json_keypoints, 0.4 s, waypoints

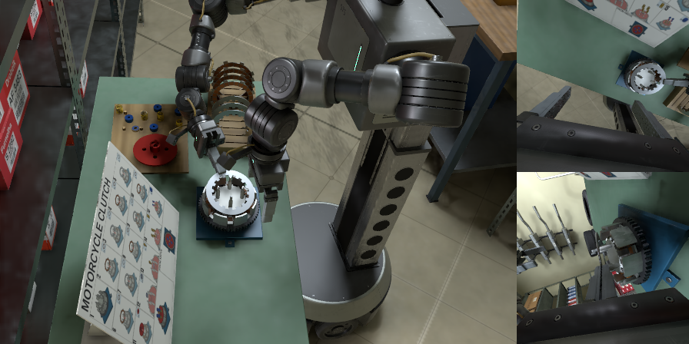R 478 154 109, -22 94 -27, 6 -26 -96, 1. L 448 389 293, 0 0 -100, 0 -100 0, 110. Camera 695 1061 1151, -22 -63 -74, -97 23 9
{"right": {"points": [504.1, 41.8, 141.7, 476.9, 157.1, 119.4, 478.2, 151.5, 99.2]}, "left": {"points": [447.9, 389.4, 412.6, 447.9, 324.4, 292.6, 447.8, 454.4, 292.6]}}

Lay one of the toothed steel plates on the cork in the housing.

{"right": {"points": [503.6, 41.3, 121.4, 476.8, 156.5, 98.8, 478.0, 151.2, 79.2]}, "left": {"points": [447.5, 389.7, 412.8, 447.5, 324.7, 292.8, 447.4, 454.7, 292.8]}}
